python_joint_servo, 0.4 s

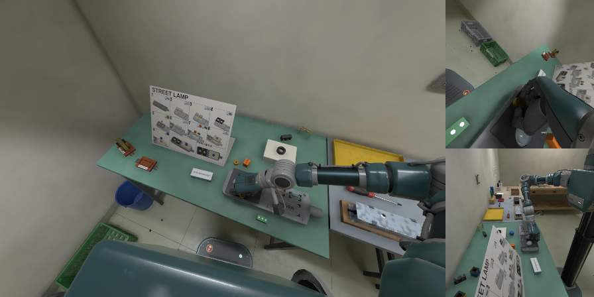R joints 82 47 -123 121 79 -24 -26, 334 -27 897, 3 2 -100, -10 99 2, 10, tips 16 30 107, 18 64 109, 6 45 69, -10 42 62, -21 41 56. Torso joints 800. Base. Camera 124 10 1511, 56 12 -82, 20 -98 0
arm.servo_j([1.433, 0.814, -2.151, 2.110, 1.372, -0.421, -0.453])
arm.gripper.move(0.010)
arm.move_thumb(0.016, 0.030, 0.107)
arm.move_index(0.018, 0.064, 0.109)
arm.move_middle(0.006, 0.045, 0.069)
arm.move_ring(-0.010, 0.042, 0.062)
arm.move_little(-0.021, 0.041, 0.056)
torso.move(0.800)
base.move(0.000, 0.000, 0.000)

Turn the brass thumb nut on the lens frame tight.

arm.servo_j([1.431, 0.814, -2.151, 2.111, 1.364, -0.421, -0.445])
arm.gripper.move(0.015)
arm.move_thumb(0.011, 0.027, 0.107)
arm.move_index(0.023, 0.067, 0.109)
arm.move_middle(0.006, 0.045, 0.068)
arm.move_ring(-0.010, 0.042, 0.061)
